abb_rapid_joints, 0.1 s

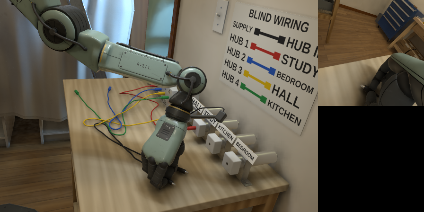R joints 29 41 40 -29 -95 116, 556 -382 842, 7 5 -100, -81 -59 -9, 0, tips 22 44 127, 25 68 130, 8 52 81, -14 49 73. Torso joints 737. Base. Camera 313 -866 1315, 35 83 -44, 94 -34 11
MoveAbsJ [29.1,40.9,40.5,-29.0,-95.2,115.7], vmax, fine, tool0;
g_MoveTo 0.0;
Set_thumb [22.3,44.4,127.4];
Set_index [24.6,67.5,129.9];
Set_middle [7.9,52.2,81.0];
Set_ring [-13.6,48.8,72.6];
Set_torso [737.0];
Set_base [0.0,0.0,0.0];

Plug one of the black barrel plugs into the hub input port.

MoveAbsJ [30.2,38.6,48.5,-26.8,-98.9,112.3], vmax, fine, tool0;
g_MoveTo 0.2;
Set_thumb [25.2,61.5,117.6];
Set_index [28.7,50.1,118.9];
Set_middle [7.9,52.2,78.3];
Set_ring [-13.6,49.7,70.6];
